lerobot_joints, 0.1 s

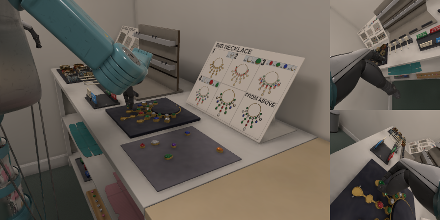R joints 24 40 -37 92 64 -55 -35, 445 -206 45, 0 0 -100, 54 84 0, 6, tips 15 31 124, 15 60 126, 6 44 68. L joints 8 40 -1 143 32 -101 32, 372 283 238, 0 0 -100, -100 0 0, 96, tips 15 12 123, 21 -106 124, 4 -106 125. Torso joints 399. Base. Camera -297 -807 418, 80 47 -39, 51 -86 0
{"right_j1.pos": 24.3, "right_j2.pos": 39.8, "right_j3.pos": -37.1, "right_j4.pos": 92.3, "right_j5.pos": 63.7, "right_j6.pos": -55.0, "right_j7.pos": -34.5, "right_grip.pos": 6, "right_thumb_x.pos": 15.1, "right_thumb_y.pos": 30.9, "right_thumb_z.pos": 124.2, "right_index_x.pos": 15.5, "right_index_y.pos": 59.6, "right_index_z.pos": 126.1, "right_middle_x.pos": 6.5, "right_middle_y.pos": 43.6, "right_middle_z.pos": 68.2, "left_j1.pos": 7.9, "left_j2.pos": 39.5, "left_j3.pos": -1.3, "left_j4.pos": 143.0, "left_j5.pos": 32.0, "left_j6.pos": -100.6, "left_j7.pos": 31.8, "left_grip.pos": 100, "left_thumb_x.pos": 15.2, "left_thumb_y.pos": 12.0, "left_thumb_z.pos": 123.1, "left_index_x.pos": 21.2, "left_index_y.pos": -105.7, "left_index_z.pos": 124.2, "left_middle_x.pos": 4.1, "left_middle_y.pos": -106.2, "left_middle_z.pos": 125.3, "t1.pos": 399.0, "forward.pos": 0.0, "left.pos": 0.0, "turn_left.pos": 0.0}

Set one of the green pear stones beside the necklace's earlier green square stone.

{"right_j1.pos": 25.6, "right_j2.pos": 38.3, "right_j3.pos": -38.3, "right_j4.pos": 89.4, "right_j5.pos": 65.4, "right_j6.pos": -55.3, "right_j7.pos": -39.0, "right_grip.pos": 0, "right_thumb_x.pos": 15.4, "right_thumb_y.pos": 36.1, "right_thumb_z.pos": 123.1, "right_index_x.pos": 16.5, "right_index_y.pos": 54.0, "right_index_z.pos": 124.3, "right_middle_x.pos": 6.6, "right_middle_y.pos": 43.3, "right_middle_z.pos": 67.8, "left_j1.pos": 7.8, "left_j2.pos": 39.5, "left_j3.pos": -1.2, "left_j4.pos": 143.0, "left_j5.pos": 32.1, "left_j6.pos": -100.6, "left_j7.pos": 31.8, "left_grip.pos": 100, "left_thumb_x.pos": 15.1, "left_thumb_y.pos": 12.0, "left_thumb_z.pos": 123.1, "left_index_x.pos": 21.2, "left_index_y.pos": -105.7, "left_index_z.pos": 124.2, "left_middle_x.pos": 4.1, "left_middle_y.pos": -106.2, "left_middle_z.pos": 125.3, "t1.pos": 399.0, "forward.pos": 0.0, "left.pos": 0.0, "turn_left.pos": 0.0}
